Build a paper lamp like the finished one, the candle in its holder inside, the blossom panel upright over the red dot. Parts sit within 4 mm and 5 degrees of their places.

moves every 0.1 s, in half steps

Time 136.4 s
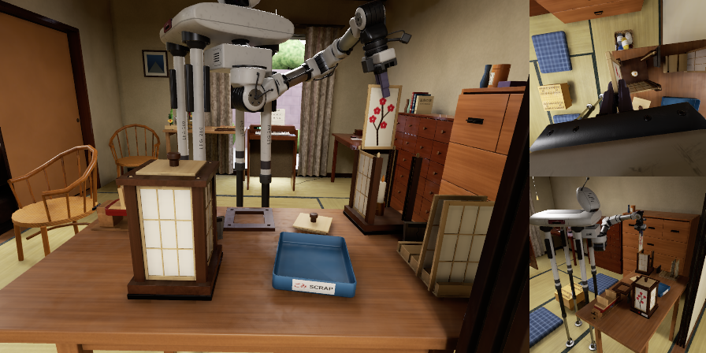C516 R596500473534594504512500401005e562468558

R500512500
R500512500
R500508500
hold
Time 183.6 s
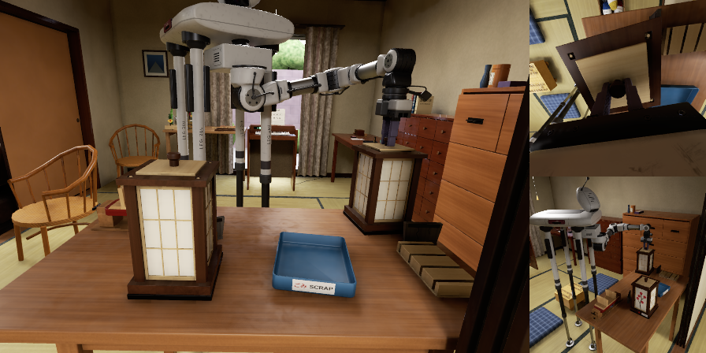C516 R596535458500600500512500401024e572484546

R500508500
R500506500
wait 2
R500504500500500500521
hold
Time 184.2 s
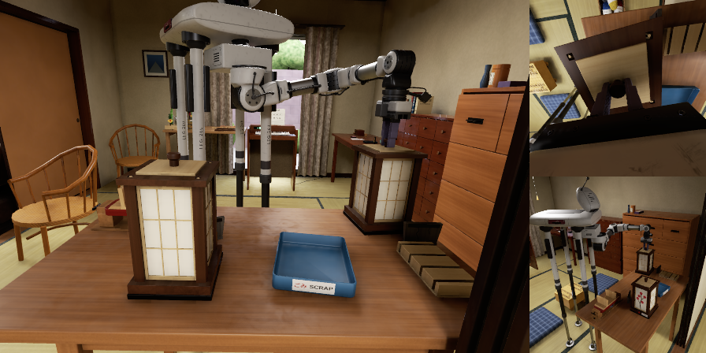C516 R596536458501600500512500401024e572484546

hold
hold
R500502500
hold
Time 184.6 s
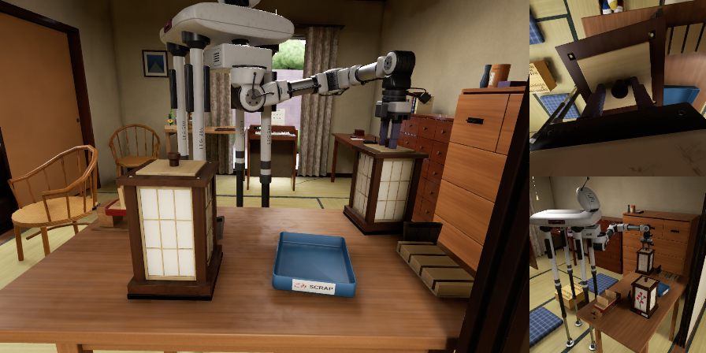C516 R596536458501600500512500401045e572485546

R500490500
R500472500
R498448500
R498430500
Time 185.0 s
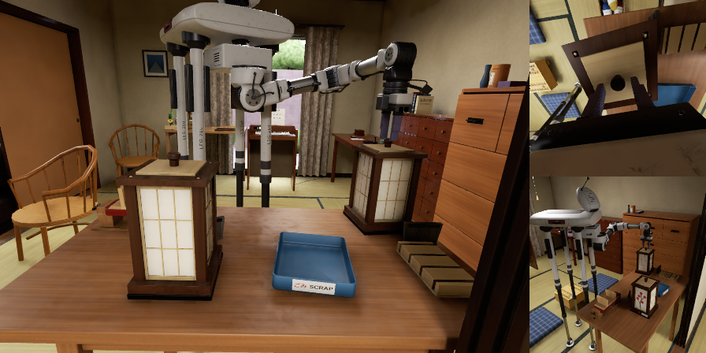C516 R596529458501600500512500401045e572482545

R489420505
R476422514
R470430517
R472440517
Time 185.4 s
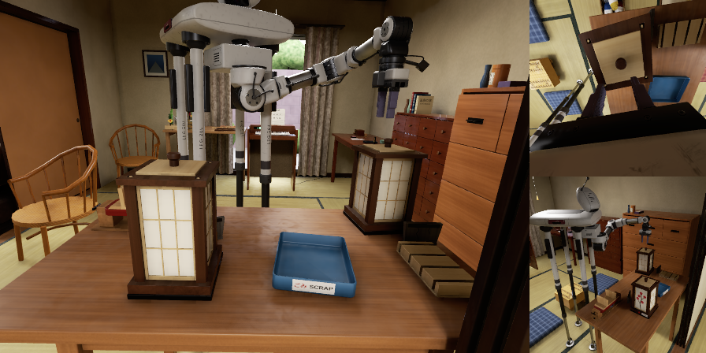C516 R591513461501600500512500401045e569474547

R481460512
R491482505
hold
hold
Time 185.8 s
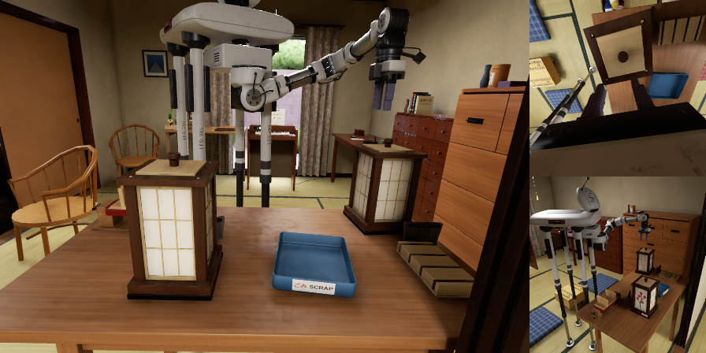C516 R589509462501600500512500401045e568472548

hold
hold
hold
hold
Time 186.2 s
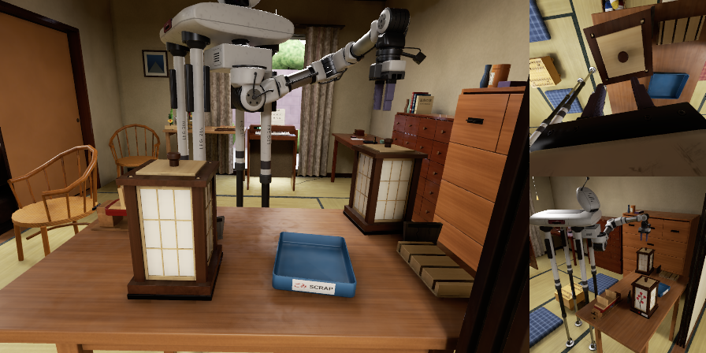C516 R589509462501600500512500401045e568472548

hold
hold
hold
hold
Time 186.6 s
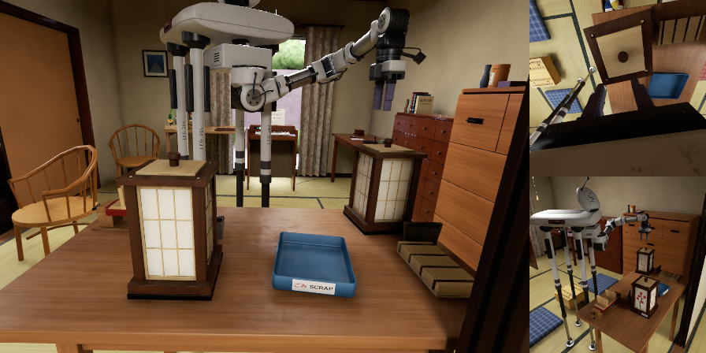C516 R589509462501600500512500401045e568472548

done
